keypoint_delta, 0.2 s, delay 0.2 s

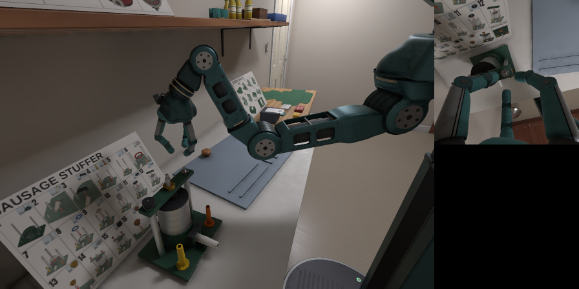R -116 285 519, -6 100 5, 96 4 26, 35, tips 0 -26 152, 22 13 152, -22 13 152. Base. Camera 1414, -2 47 88, 100 5 0

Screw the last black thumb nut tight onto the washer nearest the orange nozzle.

R543506596462486518472504501t500500500i500500500m499500500 B500500500
